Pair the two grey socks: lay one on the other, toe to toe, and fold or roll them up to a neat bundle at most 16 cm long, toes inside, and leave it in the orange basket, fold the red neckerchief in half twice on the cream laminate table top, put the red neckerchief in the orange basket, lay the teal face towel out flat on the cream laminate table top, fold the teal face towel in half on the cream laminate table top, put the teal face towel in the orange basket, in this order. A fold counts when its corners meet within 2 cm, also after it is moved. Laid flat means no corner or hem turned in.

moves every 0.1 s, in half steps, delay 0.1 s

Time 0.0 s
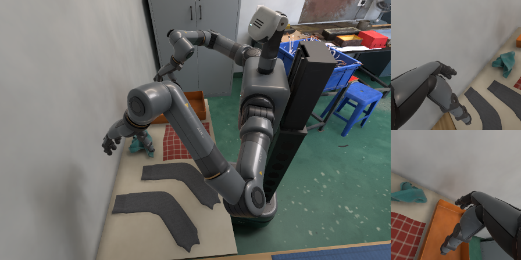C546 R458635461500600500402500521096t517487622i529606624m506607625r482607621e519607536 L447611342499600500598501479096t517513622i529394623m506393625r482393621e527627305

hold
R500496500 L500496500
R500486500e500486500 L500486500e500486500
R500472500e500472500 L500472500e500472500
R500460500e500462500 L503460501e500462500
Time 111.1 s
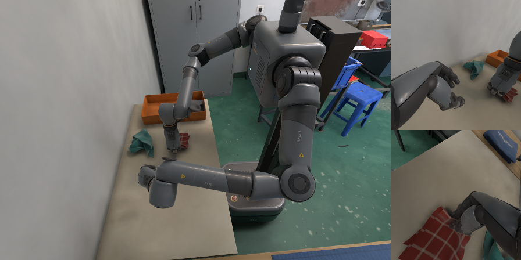C546 R468689404497593537508537408000t517536624i524551625m506553625r487548621e500607484 L456661351517577562596500473034t516479624i526428624m506428625r485428621e560622314

R501502494
hold
hold
R500482507496502500500
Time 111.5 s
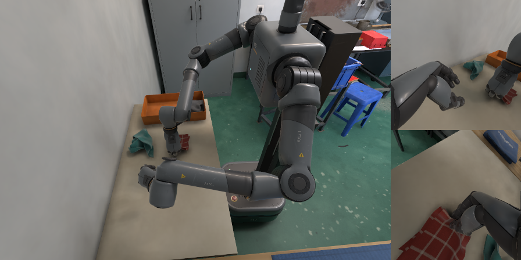C546 R469691401497593537508537408000t517536624i524551625m506553625r487548621e501608482 L456661351517577562596500473034t516479624i526428624m506428625r485428621e560622314

R500464514488502500500e493480545
R499446522481500500500
R499436524478500499500
R499430517476500499500
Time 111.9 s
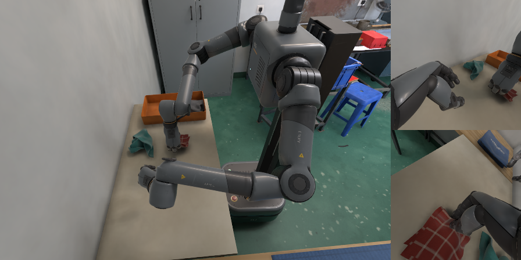C546 R468684403497595530507530405000t517536624i524551625m506553625r487548621e500605490 L456661351517577562596500473034t516479624i526428624m506428625r485428621e560622314

R499428506475500497500
R500424488473500498500
R502424473472500497500
R504438465472500497500
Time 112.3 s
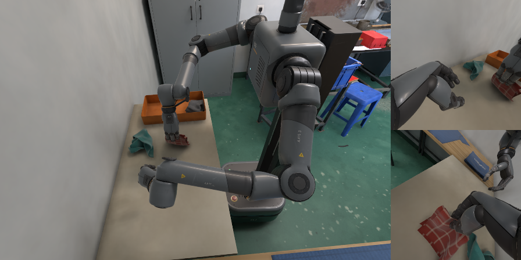C546 R468671405498599514507514401000t517536624i524551625m506553625r487548621e501602503 L456660351517577562596500473034t516479624i526428624m506428625r485428621e560622314

R502462466475500497500
R502504473480500498500
R502542485485500498500
R500554504487500499500
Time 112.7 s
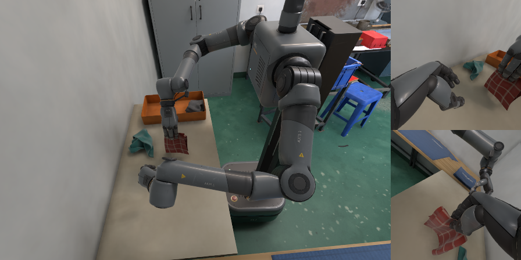C546 R469661396499600493507493401000t517536624i524551625m506553625r487548621e502604504 L456660351517577562596500473034t516479624i526428624m506428625r485428621e560622314

R499546524487500499500e520526525
R498534542488500500500e522516538
R497528552488500500500e525514543
R496528554488500500500
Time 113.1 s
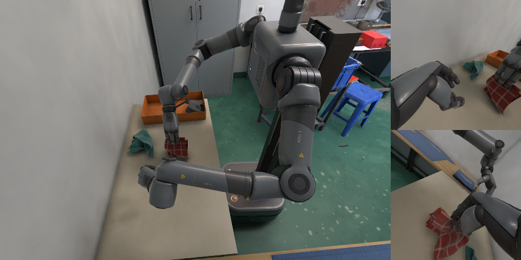C546 R469671400500599483507483402000t517536624i524551625m506553625r487548621e506610509 L456661351517577562596500473034t516479624i526428624m506428625r485428621e560622314

R497534556489500498500
R497540559489500498500
R495542560490500499500
R497544556490500499500
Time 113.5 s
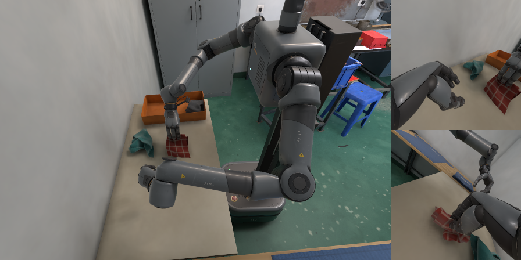C546 R468676410501597476507476403000t517536624i524551625m506553625r487548621e513615517 L456661351517577562596500473034t516479624i526428624m506428625r485428621e560622314

R497540552493500500500
R497536547494500499500
R497530544
R498524539
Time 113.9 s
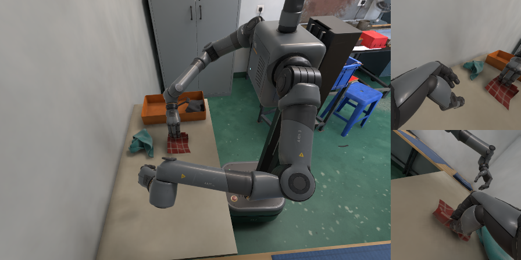C546 R467686423501595469507469405000t517536624i524551625m506553625r487548621e519620522 L456661351517577562596500473034t516479624i526428624m506428625r485428621e560622314

R498516530500500500500
R499508517
hold
hold
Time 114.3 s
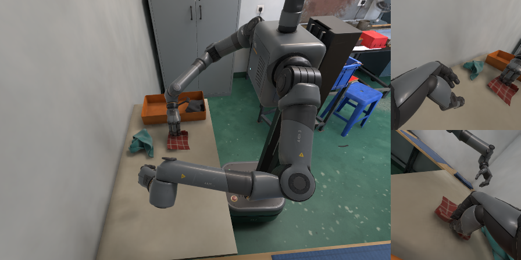C546 R466690430501595469507469405000t517536624i524551625m506553625r487548621e522621524 L456661351517577562596500473034t516479624i526428624m506428625r485428621e560622314

hold
R501488490503500501500
R501474483507500500500e481478500
R500460474510500501500e473466498
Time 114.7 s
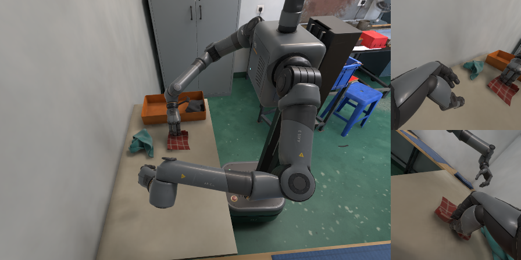C546 R467688428501595470507470405000t517536624i524551625m506553625r487548621e522621524 L456661351517577562596500473034t516479624i526428624m506428625r485428621e560622314

R502452466512500500500
R503448460512500500500
R504446457512500500500
R502446451507500500500
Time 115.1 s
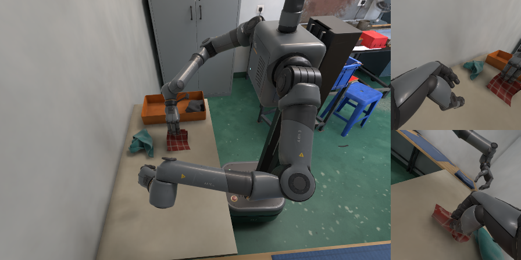C546 R467678421501598478507478403000t517536624i524551625m506553625r487548621e516614523 L456661351517577562596500473034t516479624i526428624m506428625r485428621e560622314

R502444447506500501500
R503444444
R503444441
R505446440e471478466
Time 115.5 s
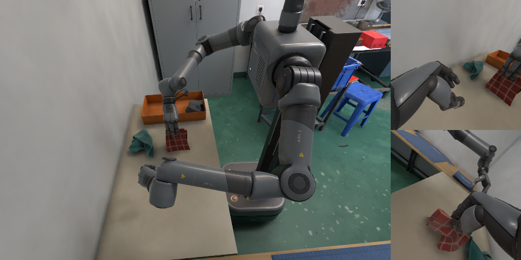C546 R468666410501598482507482402000t517536624i524551625m506553625r487548621e510609517 L456661351517577562596500473034t516479624i526428624m506428625r485428621e560622314

R505444440
R504448446
R504452450
R503464460
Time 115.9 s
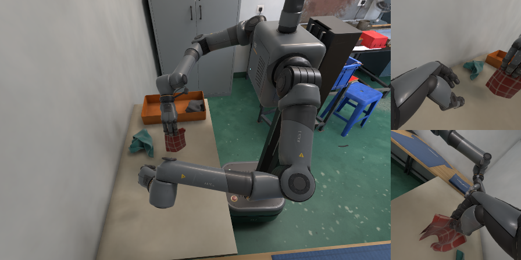C546 R469655397501598482507482402000t517536624i524551625m506553625r487548621e504604510 L456661351517577562596500473034t516479624i526428624m506428625r485428621e560622314

R502476473
R501488487
hold
hold
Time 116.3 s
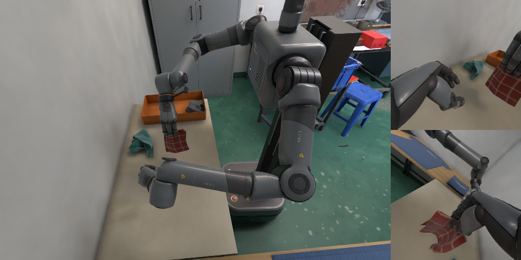C546 R469650392501598482507482402000t517536624i524551625m506553625r487548621e502602506 L456661351517577562596500473034t516479624i526428624m506428625r485428621e560622314

hold
hold
hold
hold
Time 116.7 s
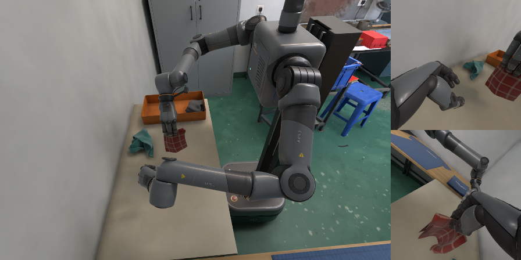C546 R469650392501598482507482402000t517536624i524551625m506553625r487548621e502602506 L456661351517577562596500473034t516479624i526428624m506428625r485428621e560622314

hold
hold
hold
hold
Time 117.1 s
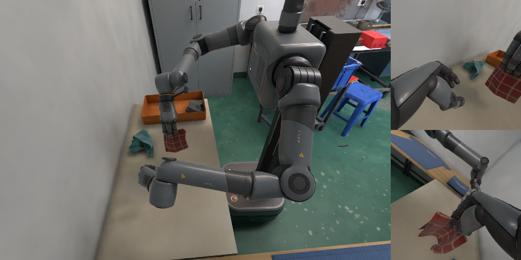C546 R469650393501598482507482402000t517536624i524551625m506553625r487548621e502602506 L456661351517577562596500473034t516479624i526428624m506428625r485428621e560622314

hold
hold
hold
hold
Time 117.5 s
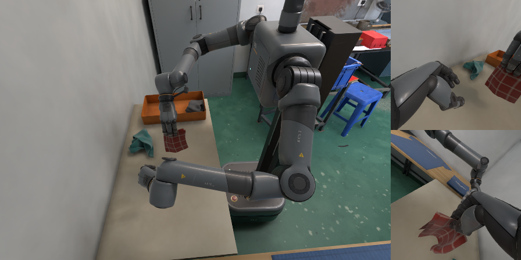C546 R469650393501598482507482402000t517536624i524551625m506553625r487548621e502602506 L456661351517577562596500473034t516479624i526428624m506428625r485428621e560622314

hold
hold
hold
hold
R498502515504500500500
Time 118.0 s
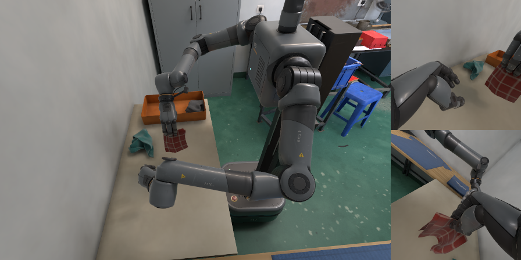C546 R469650392501598482507482402000t517536624i524551625m506553625r487548621e502602506 L456661351517577562596500473034t516479624i526428624m506428625r485428621e560622314

R498504534509500499500
R496504557514500500500
R496506573520498502500e507474538
R495508586523498502500e508470540
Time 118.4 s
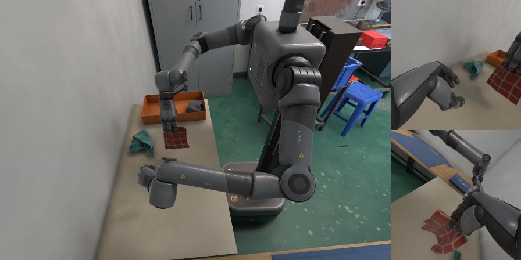C546 R469651399501599488507488401000t517536624i524551625m506553625r487548621e503601509 L456661351517577562596500473034t516479624i526428624m506428625r485428621e560622314

R494510591524500501500e512472542
R494510591524500501500e514472541
R494510591524500501500
R494510591524500501500
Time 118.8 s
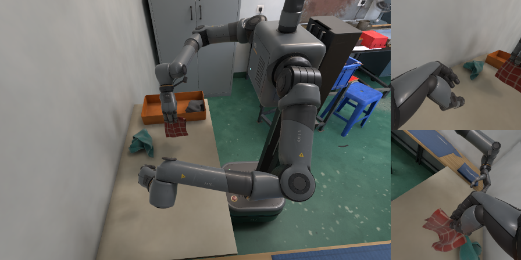C546 R467653419499600505508505400000t517536624i524551625m506553625r487548621e505595519 L456661351517577562596500473034t516479624i526428624m506428625r485428621e560622314

R492512585526500500500
R496522561524500501500
R497532533524500501500
R500542507523498502500
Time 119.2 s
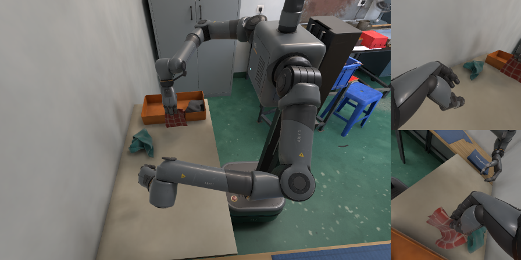C546 R466656437498597522507522403000t517536624i524551625m506553625r487548621e508591524 L456660351517577562596500473034t516479624i526428624m506428625r485428621e560622314

R501546490523498502500
R502544480522500501500
R502536473520500502500
R504530465518500503500e476502447
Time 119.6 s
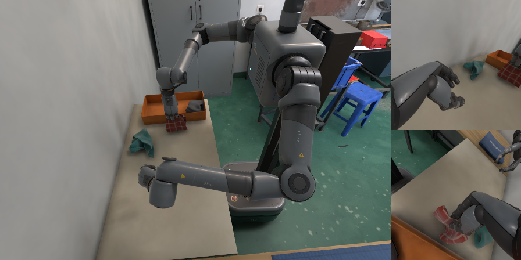C546 R466665438497593537508537407000t517536624i524551625m506553625r487548621e504593517 L456661351517577562596500473034t516479624i526428624m506428625r485428621e560622314

R505524459518500503500e475502438
R503520456518500503500
R503522453518500503500
R506528449520500502500
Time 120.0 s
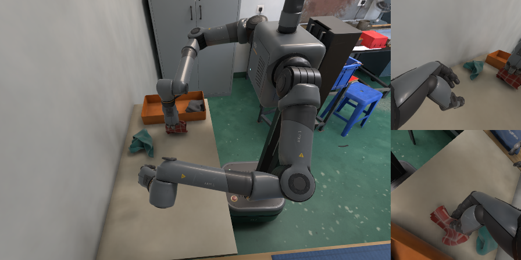C546 R466671429496586551507551414000t516536624i524551625m506553625r487548621e499595504 L456661351517577562596500473034t516479624i526428624m506428625r485428621e560622314

R505532445520500502500
R505536440521500503500
R504538439521498503500
R505536440521498503500
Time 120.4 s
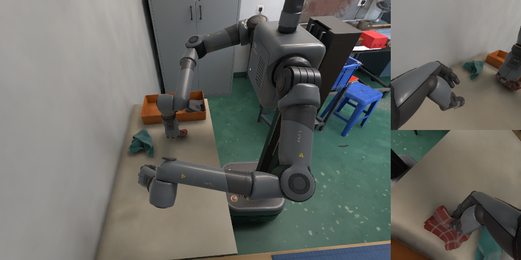C546 R467678418495577564506564423000t516536623i524551625m506553625r487548621e497598484 L456661351517577561596500473034t516479624i526428624m506428625r485428621e560622314

R505536445518500503500
R504534450515500502500
R504530457511500502500
R503522463506498501500
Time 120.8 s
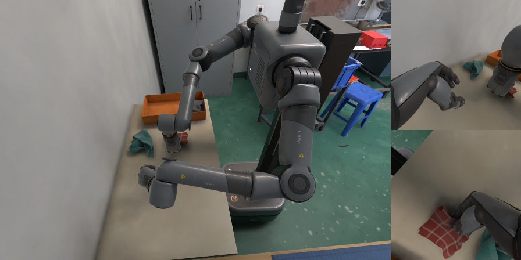C546 R468686406495567574505574433000t516536623i524551625m506553625r487548621e503603462 L456661351517577562596500473034t516479624i526428624m506428625r485428621e560622314

R502514470
R502506485
R500502496
hold
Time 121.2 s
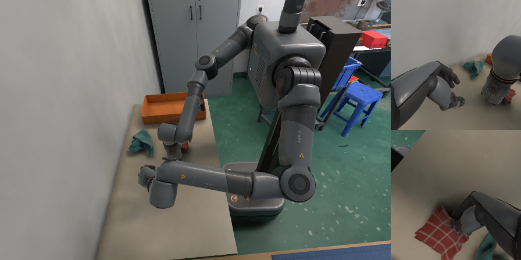C546 R469689400494565576506576435000t516536623i524551625m506553625r487548621e509606451 L456661351517577562596500473034t516479624i526428624m506428625r485428621e560622314

hold
Rt505535483
Rt503523490i499490495m500497497r499507501
Rt501499499i501510500m500512500r499517501
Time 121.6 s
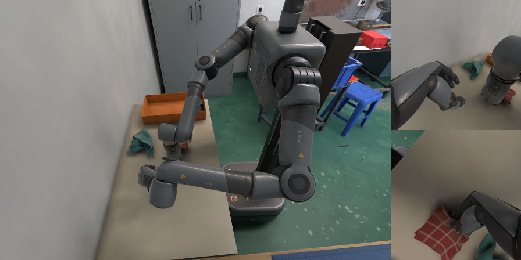C546 R469689400494565576506576435000t516536623i524551625m506553625r487548621e509606451 L456661351517577562596500473034t516479624i526428624m506428625r485428621e560622314

Rt500481500i502521500m500522499r497529502
Rt500476501i502524500m500521500r498520500
Rt500480501i502519499m500517500r499510499
Rt500492500i501509499m500516501r500504499
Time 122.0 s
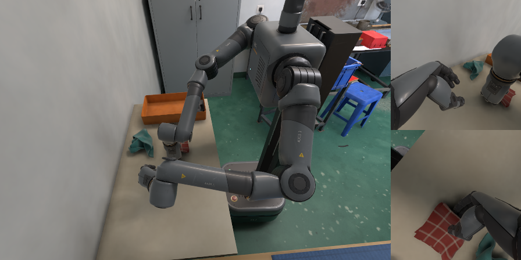C546 R469689400493565576505576435026t517524623i525569625m506565623r485572623e509606451 L456660351517577562596500473034t516479624i526428624m506428625r485428621e560622314

Rm500516502r500504499
Rm500517502
Ri500503501m500518503
Ri500503501m500520503
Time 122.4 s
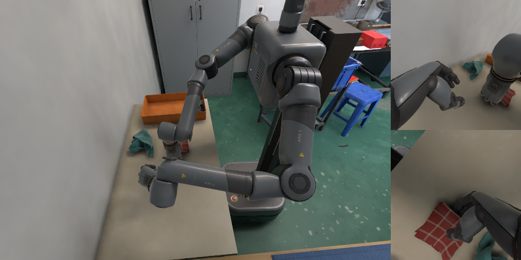C546 R468688400493565575505576435039t517516623i526575624m506569622r485576621e508606451 L456660351517577561596500473034t516479624i526428624m506428625r485428621e560622314

Ri500503501m500521503
R503508498i500503500m500521502
R502498492i500503500m500522502
R503486486m500523502
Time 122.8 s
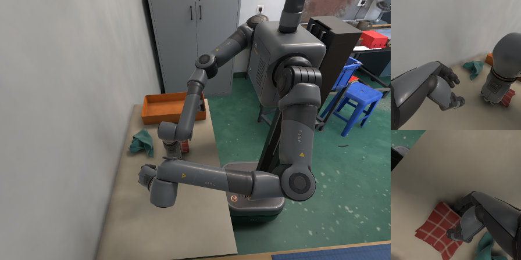C546 R468688400493565575505576435041t517516623i526577625m506571623r485577621e508606452 L456660351517577561596500473034t516479624i526428624m506428625r485428621e560622314

R504478476499500498500i500499500
R505474473494500499500
R503478482487500499500m500499500e485482514
R501484497480500498500m500487500
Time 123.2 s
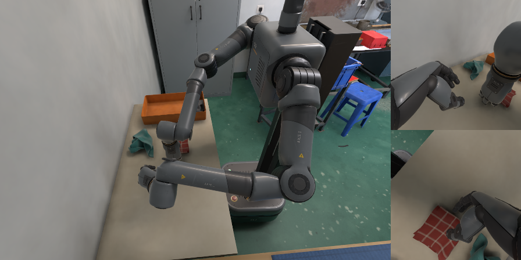C546 R469683395494568573506573432053t517516623i526578625m506594625r485577621e508604450 L456661350517577562596500473034t516479624i526428624m506428625r485428621e560622314

R500488507475502497500m500485499
R500492512470502498500m500488499
R499494513469500496500
R499494513467500497500
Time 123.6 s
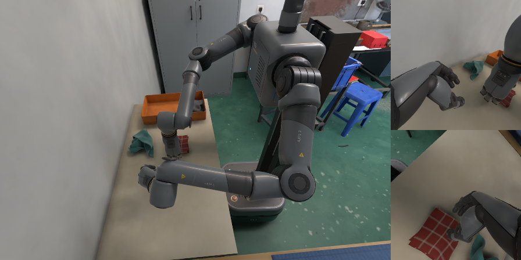C546 R469681396495581558506558419045t517516623i526577625m506578624r485577621e501602463 L456661351517577562596500473034t516479624i526428624m506428625r485428621e560622314

R500496512467502497500
R501496513467502497500
R500496514469500496500
R500498514470500498500
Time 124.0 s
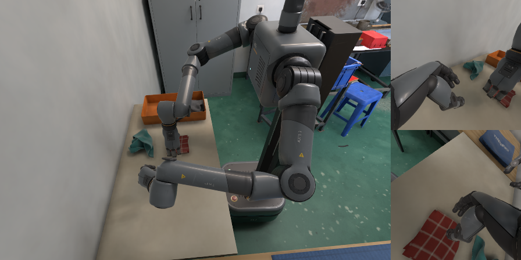C546 R469680397497592540506540409044t517516623i526577625m506577624r485577621e499604480 L456661351517577562596500473034t516479624i526428624m506428625r485428621e560622314

R500498512468500499500e508514561
R500498512467500497500
R499498513469500496500
R499502513472500497500
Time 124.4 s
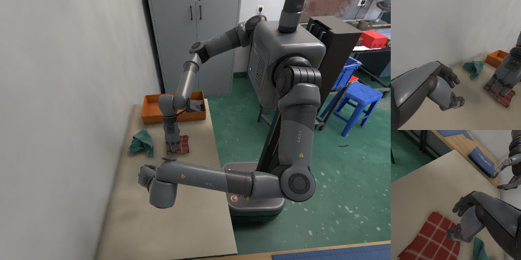C546 R469680399498599514507514401044t517516623i526577625m506577624r485577621e501607494 L456661351517577562596500473034t516479624i526428624m506428625r485428621e560622314

R501502509477502498500
R502500506486502500500
R501500502493500500500
hold
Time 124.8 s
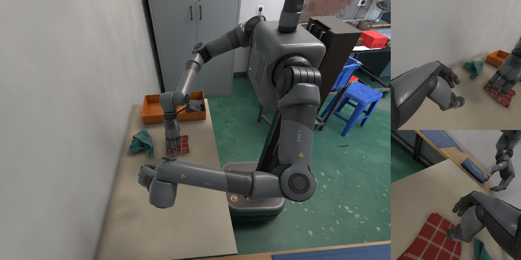C546 R469680401499600500507500400044t517516623i526577625m506577624r485577621e504611502 L456661351517577562596500473034t516479624i526428624m506428625r485428621e560622314

hold
hold
R498502501
R499522498502500499500
R498542494504500500500
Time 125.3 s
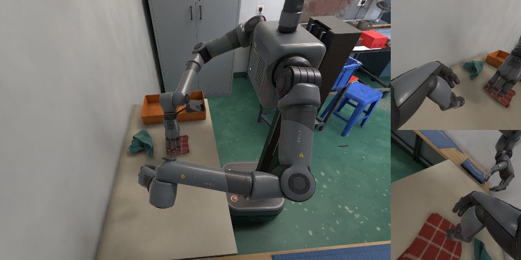C546 R469680401500600499507499400044t517516623i526577625m506577624r485577621e505612502 L456661351517577562596500473034t516479624i526428624m506428625r485428621e560622314

R499546491504498500500
R496538490503498501500
R498530494503500501500
R502520499
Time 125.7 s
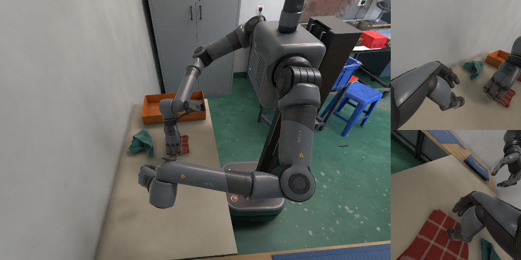C546 R468688399500600502508502400044t517516623i526577625m506577624r485577621e505615497 L456661351517577562596500473034t516479624i526428624m506428625r485428621e560622314

R501512502
R500508500
R500506500
hold
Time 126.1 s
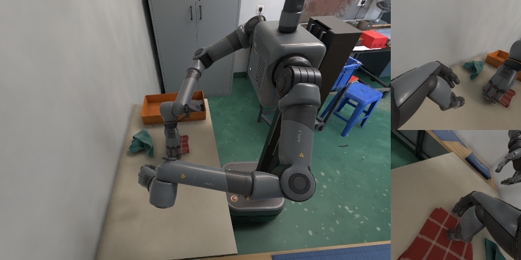C546 R468692399500600503508503400044t517516623i526577625m506577624r485577621e506616495 L456660351517577562596500473034t516479624i526428624m506428625r485428621e560622314

hold
R499506503t500504500i500495500m500495500r500495500
R499504506
R499504510t500504500r500495500
R499504510t500504500i500495500m500495500r500495500
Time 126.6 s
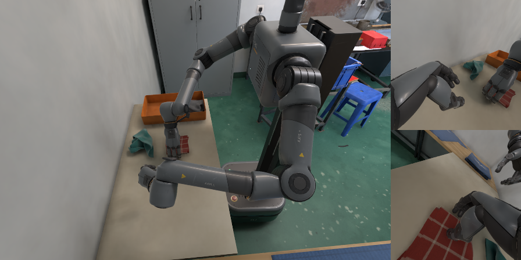C546 R468692399500600502508502400039t517518624i526574625m506573624r485574621e506616495 L456661351517577562596500473034t516479624i526428624m506428625r485428621e560622314

R499504510t500504500i500495500r500495500
R499504510t500504500m500495500r500495500
R499504510t500504500i500495500m500495500r500495500
R499506510t500504500i500495500m500495500r500495500
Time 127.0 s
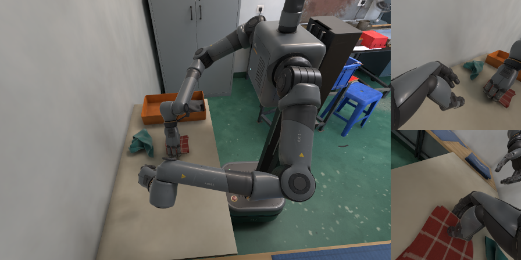C546 R468692400500600503507503400029t517523623i526570625m506568624r486568621e506616497 L456660351517577562596500473034t516479624i526428624m506428625r485428621e560622314

R499504510t500503500i500495500m500495500r500495500
R499504510t500503500i499494500m500495500r500495500
R499504510t500503500i499495500m500495500r500495500
R499506510t500503500i499494500m500495500r500495500
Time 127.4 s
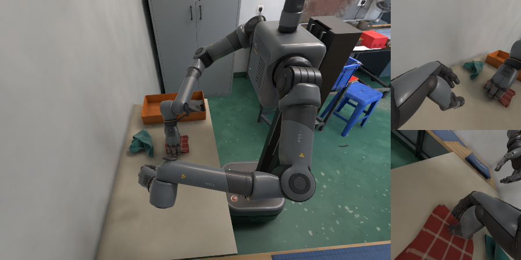C546 R468692402500600503507503400019t517528623i525565625m506562624r486562621e506616498 L456661351517577562596500473034t516479624i526428624m506428625r485428621e560622314

R499506510t500503500i499494500m500495500r500495500
R500504512t500504500i499493499m500495500r500495500
R500506512t500504500i499493499m500495500r500495500
R499504510t500504500i499493499m500494499r500494500
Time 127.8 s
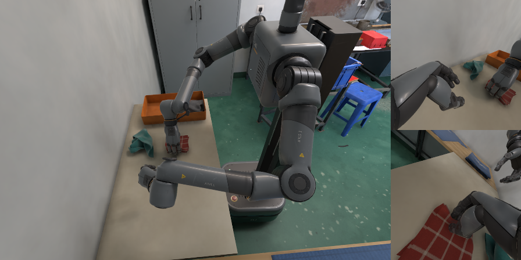C546 R468692403500600502507502400012t517530623i525560625m506558625r487557621e506616499 L456660351517577562596500473034t516479624i526428624m506428625r485428621e560622314

R500504507t500504500m500494500r501494500
Rt500504500i499495500m500494499r501494500
R500506504t499505500i500495500m500494500
Rt499506500i499494499
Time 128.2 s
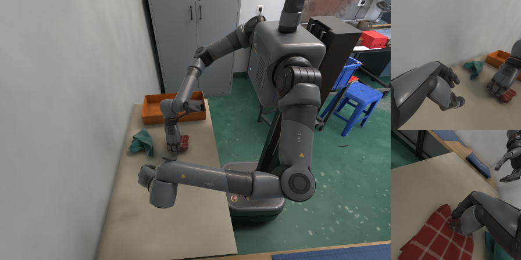C546 R468692404500600503507503400002t517534624i524554625m506552625r487551621e506616500 L456660351517577562596500473034t516479624i526428624m506428625r485428621e560622314

Rt500504500i500496499m500498499
Rt502517495i499490497m500494497
Rt504530488i499483493m500489495
Rt505538481i498477489m500486493
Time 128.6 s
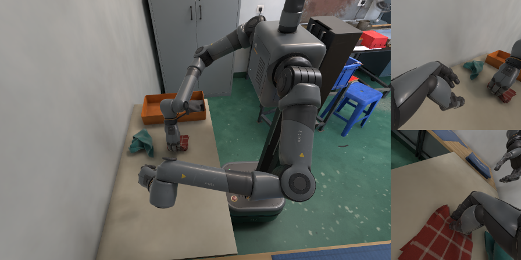C546 R468692404500600503507503400000t517534625i524551625m506551626r487548621e506616500 L456660351517577562596500473034t516479624i526428624m506428625r485428621e560622314

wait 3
Rt506537481
R502506503
hold
R501506502
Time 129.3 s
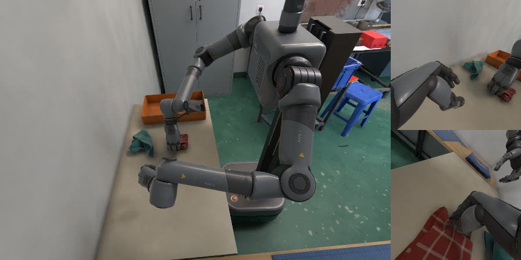C546 R468691404500600503507503400000t516536624i524549624m506550626r487548621e506616500 L456660351517577562596500473034t516479624i526428624m506428625r485428621e560622314

Rt506537482
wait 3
R499490506
R500478512
R500468514
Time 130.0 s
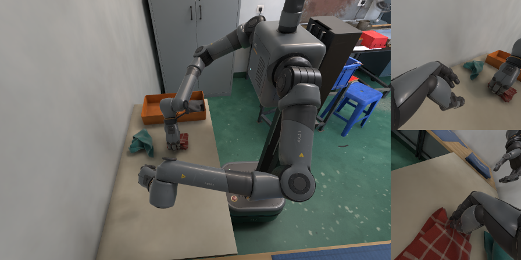C546 R468690405500600503507503400000t516537624i524549624m506549626r487547621e506616500 L456661351517577562596500473034t516479624i526428624m506428625r485428621e560622314

R500462514
R500458514
R500460512
R499466510
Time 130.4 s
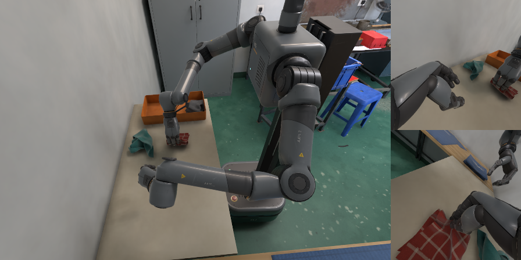C546 R468683408500600503507503400000t516537624i524549624m506549626r487547621e506612505 L456660351517577562596500473034t516479624i526428624m506428625r485428621e560622314

R499472510
R500484507
hold
hold
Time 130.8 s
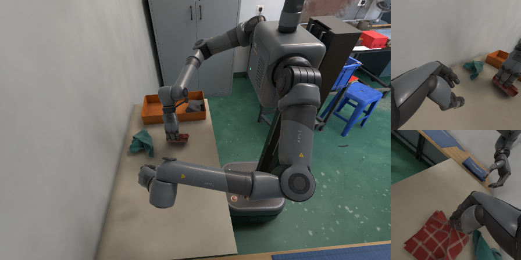C546 R467677410500600503508503400000t516537624i524549625m506549626r487547621e506610508 L456660351517577562596500473034t516479624i526428624m506428625r485428621e560622314

hold
R499500503503500501500
R500502504507500500500
R500502504507500500500
R500502504507500500500
R502502506510500501500
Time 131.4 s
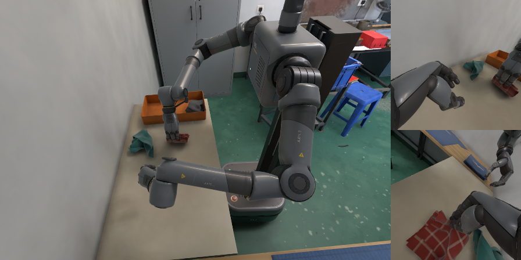C546 R467677410500600507508507400000t516537624i524549625m506549626r487547621e505609507 L456661351517577562596500473034t516479624i526428624m506428625r485428621e560622314

R502502506510500501500
R500502504508500502500
R502502506508500502500
R502502506510500501500
